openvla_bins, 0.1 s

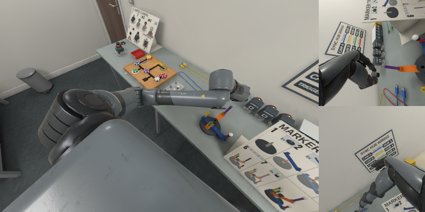R 489 -26 173, -17 -49 85, 98 -4 17, 96, tips 17 -13 122, 29 106 123, 6 107 125, -18 107 121. L 362 -42 533, 26 5 96, -95 -18 27, 6, tips 17 -29 123, 24 -58 125, 6 -45 63, -14 -43 56. Base. Head 37 57. Camera 632, 0 -54 -84

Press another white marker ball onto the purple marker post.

128 128 128 128 128 128 255 128 128 128 128 128 128 128 128 128 128 128 128 134 133 129 128 130 132 0 128 128 128 128 128 128 128 128 128 128 128 128 128 128 128 128 128
